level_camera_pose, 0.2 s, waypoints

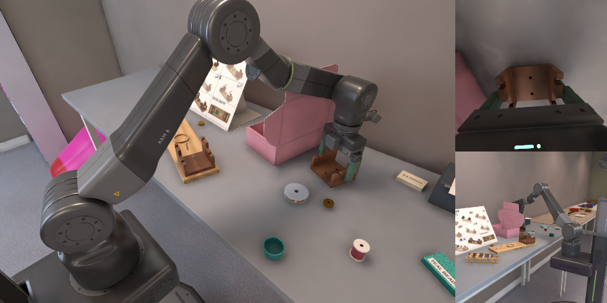R 302 480 565, 0 100 0, 38 0 -93, 101. Base. Camera 514, -2 59 80, 100 3 0
R576620391500600500538500407101 B500500500

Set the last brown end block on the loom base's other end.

R575620391500600500538500407085
